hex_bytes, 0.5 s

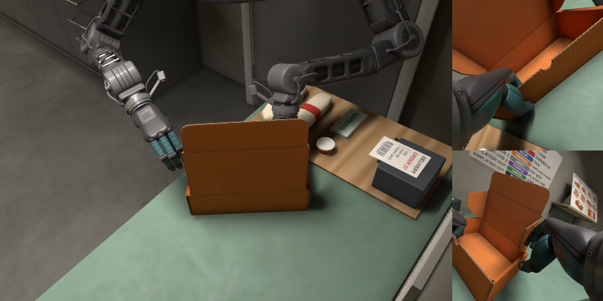R -160 657 584, 38 87 -32, 34 -45 -82, 39, tips 15 19 125, 21 72 125, 4 74 126, -12 74 121. L 67 771 642, 0 100 4, 13 -4 99, 0, tips 16 -37 124, 21 -49 125, 5 -48 123, -13 -47 122. Base. Camera 1608, -6 74 67, 100 8 0

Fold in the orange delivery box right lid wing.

85D8D67F371F75F9D397A80080080080680C7FF800800800800800800800800800800800800FFF800800800800800800800800800800800800800800800
